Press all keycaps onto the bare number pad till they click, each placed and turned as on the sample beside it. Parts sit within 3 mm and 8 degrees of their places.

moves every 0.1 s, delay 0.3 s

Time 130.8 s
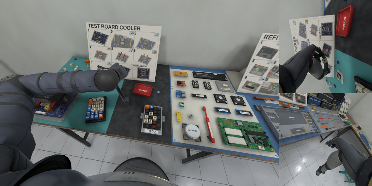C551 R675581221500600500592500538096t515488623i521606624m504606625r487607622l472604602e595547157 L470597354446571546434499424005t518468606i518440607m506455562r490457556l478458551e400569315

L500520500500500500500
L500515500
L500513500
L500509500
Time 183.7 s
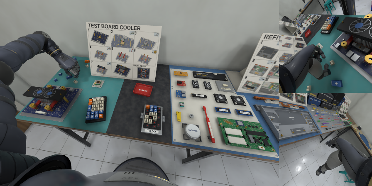C551 R675580221500600500592500538096t515488623i521606624m504606625r487607622l472604602e595547157 L402609373499600500410500544012t517472606i518434607m506456574r490460566l479461560e393550312

L500508499
L499517497501500499500
L498522497
L498521498t500496500i500504500
L500516499t500495500
L501510499i500505500
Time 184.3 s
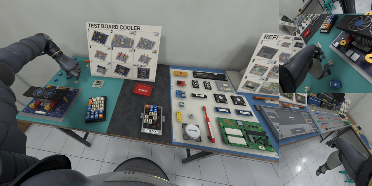C551 R675580221500600500592500538096t515488623i521606624m504606625r487607622l472604602e595547157 L402613373500600500410500544012t517472606i518434607m506456574r490460566l479461560e392551312

Li500505500
Li500505500
L499500500t500502499i500501499
Lt501499498i501502498m500500497r500500497l500500498
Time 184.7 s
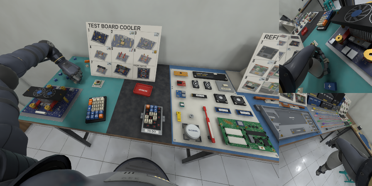C551 R675580221500600500592500538096t515488623i521606624m504606625r487607622l472604602e595547157 L402620372500600500410500544006t517468606i518438608m506456574r490460566l479461560e393555312

Ll501500497
Lt500496499i500503499m500500497r500500497
Lm500500497r500500497l501500497
L500496500m500500497r500500497
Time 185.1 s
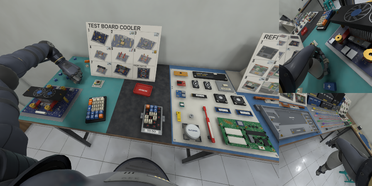C551 R675580221500600500592500538096t515488623i521606624m504606625r487607622l472604602e595547157 L402620372500600501410500544006t518469606i518440607m506456574r490460566l479461559e393555312

L500491500i501504499m500500497r500500497l500500498
L501482500m500500497r500500497l500500498
L504474498500499500500
L516470491499498500500m500500497r500499498l500499498e483482485
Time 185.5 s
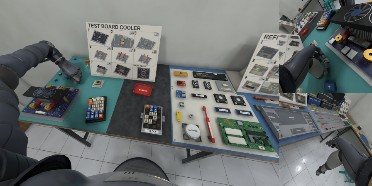C551 R675580221500600500592500538096t515488623i521606624m504606625r487607622l472604602e595547157 L402619372500600501410500544005t518468606i518440608m506456569r490460562l479461556e393555312

L529472483499497500500e479481478
L542481476500496500500e477487476
L550492471500496500500m500499499r499498499l500499499e480494477
L555498469500496499500
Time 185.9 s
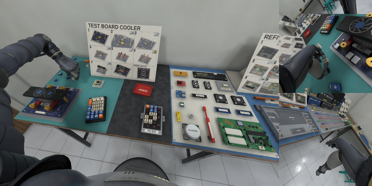C551 R676581221500600500592500538096t515488623i521606624m504606625r487607622l472604602e595547157 L405610371500600500410500543005t518468606i518440608m507456566r490460559l479460553e389550308

L556500469500496499500
L556500469500496499500
L555500469500496499500e498498497
L556500470500496499500e501496501
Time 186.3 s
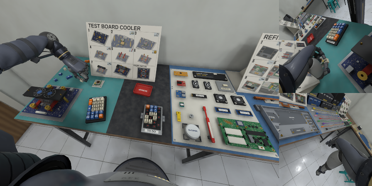C551 R675580221500600500592500538096t515488623i521606624m504606625r487607622l472604602e595547157 L425605359499600501407499538005t518468606i518440608m507455564r490458557l478459552e380546299

L556500470500496499500e505495506
Re500499500 L556501469499496499500
L555500469499496500500e510496514
L555500469500496500500e516496519
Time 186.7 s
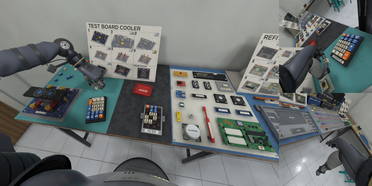C551 R676581221500600500592500538096t515488623i521606624m504606625r487607622l472604602e595547157 L449605346500600501405499532005t518468606i518440608m507455564r490458557l478459552e379545297

L555501470500496499500e520495522
L556500470500496499500e526491526
L556501470500496499500e533488529
L554502470500496499500
